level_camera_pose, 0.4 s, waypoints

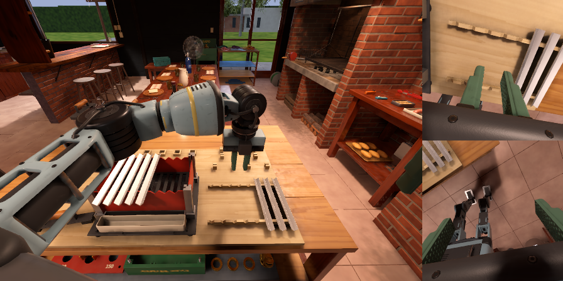R 338 191 154, 0 100 0, 96 0 -29, 110. L 88 372 404, -1 100 0, 100 1 1, 24. Base. Head 17 34. Camera 525, 0 57 83, 100 0 0
R585548289500600500596500471110 L522593351499600500600501501024 B500500500 E500500

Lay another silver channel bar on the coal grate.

R585548288500600500596500471110 L543602353500600500600500501024
